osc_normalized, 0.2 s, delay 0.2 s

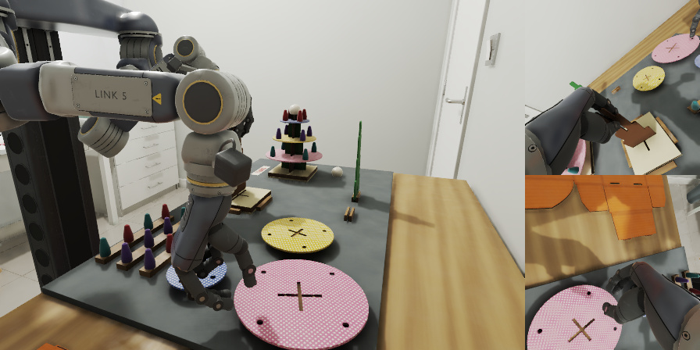R 652 -286 63, 40 35 -85, -65 -55 -53, 22, tips 15 28 124, 24 65 125, 6 65 125, -10 40 67, -21 39 59. L 460 93 191, 14 -3 -99, -99 5 -14, 0, tips 16 -41 123, 24 -53 125, 6 -52 124, -10 -42 56, -22 -42 51. Base. Camera 822 -595 326, -38 88 -30, 92 39 0

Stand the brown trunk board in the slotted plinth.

[0.000, 0.000, 0.000, 0.000, 0.000, 0.000, 0.55, 0.000, 0.000, 0.000, 0.000, 0.000, 0.000, 0.000, 0.000, 0.000, 0.000, 0.000, 0.000, 0.000, 0.000, 0.000, -0.002, -0.003, -0.045, 0.000, 0.000, 0.000, 1.00, 0.000, 0.000, 0.000, 0.000, 0.000, 0.000, 0.000, 0.000, 0.000, 0.000, 0.000, 0.000, 0.000, 0.000, 0.000, 0.000, 0.000, 0.000]
